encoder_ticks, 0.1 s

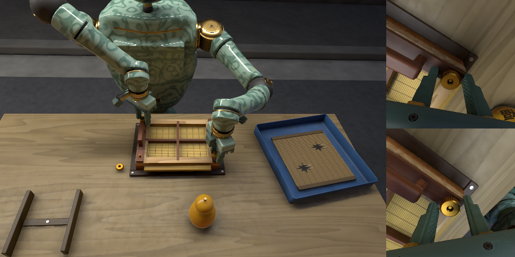R joints 143 4 -129 118 140 -54 138, 359 -23 78, 1 1 -100, -66 -75 -1, 38. L joints 77 38 -55 92 131 -144 -149, 528 240 78, 0 -1 -100, 95 32 0, 38. Torso joints 321. Base. Camera 1026 94 800, -65 7 -76, 5 100 5
3670,2095,583,3385,3644,1435,3618,38,2927,2484,1420,3095,3540,408,357,38,321,0,0,2048

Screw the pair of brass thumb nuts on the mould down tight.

3662,2101,589,3385,3637,1426,3595,38,2932,2486,1412,3094,3537,418,383,38,321,0,0,2048
